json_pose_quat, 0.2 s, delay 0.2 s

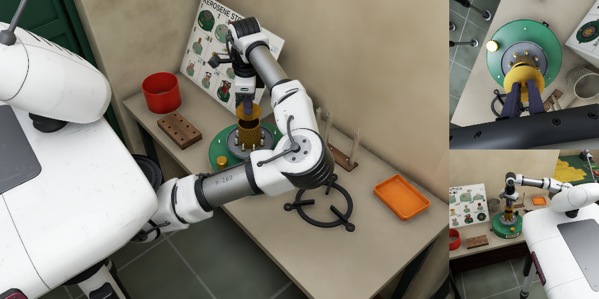R 630 149 1027, 0 0 -100, 67 74 0, 13. Base. Camera 152 -546 1773, 34 59 -73, 82 -56 -8
{"arm": {"position": [0.630, 0.149, 1.027], "rotation": [0.002, -0.358, -0.934, 0.000], "gripper": 0.013}, "base": [0.000, 0.000, 0.000]}

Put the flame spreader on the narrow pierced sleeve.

{"arm": {"position": [0.630, 0.148, 1.024], "gripper": 0.008}}
